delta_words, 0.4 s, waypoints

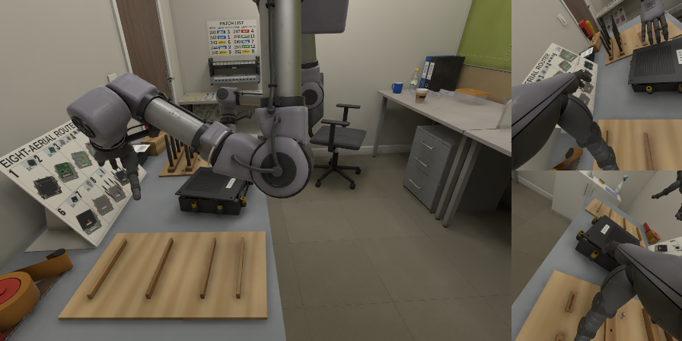R -101 454 948, 8 100 0, -15 1 -99, 96, tips 16 -38 107, 29 132 104, 5 137 102, -19 133 102, -45 125 81. L -298 316 542, 3 100 1, 46 -1 -89, 96, tips 15 37 107, 29 -132 104, 5 -133 105, -19 -133 101, -45 -125 82. Base. Camera 1366, -2 47 88, 100 3 0

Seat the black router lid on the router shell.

R left 3 down 12 away 4 tipaway 0t500500500i500501500m500493504r500500500l500500500 L right 80 down 87 away 15 tipaway 1 cw 26 tipright 2t500500500i500500500m500500500r500500500l500500500 B500500500
